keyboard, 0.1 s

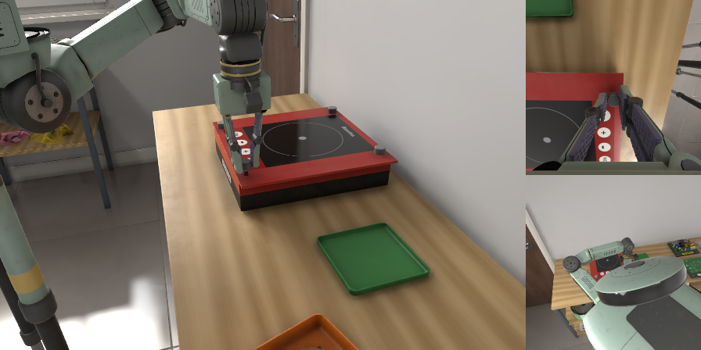R -41 340 657, 0 100 0, -96 0 -27, 19. Base. Camera 441, -2 50 87, 100 3 0

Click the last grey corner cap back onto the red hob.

> f2 w1 x9
